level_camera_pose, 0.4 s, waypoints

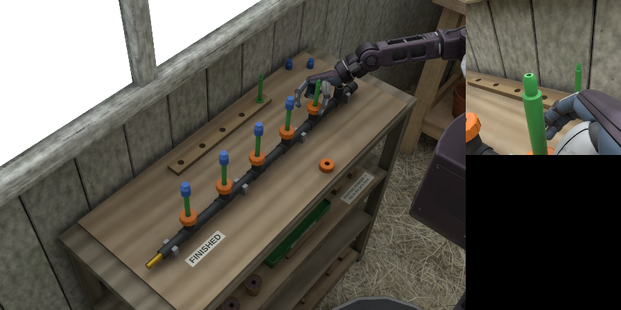R 206 987 1074, -36 71 -61, -86 1 52, 50, tips 11 3 104, 20 65 105, 6 66 105, -8 34 55, -18 33 50. Base. Camera 1960, 0 74 67, 100 -1 0
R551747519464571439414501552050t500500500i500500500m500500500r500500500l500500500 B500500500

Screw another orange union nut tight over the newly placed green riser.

R559747515463571440415500552033t504517500 B501500500
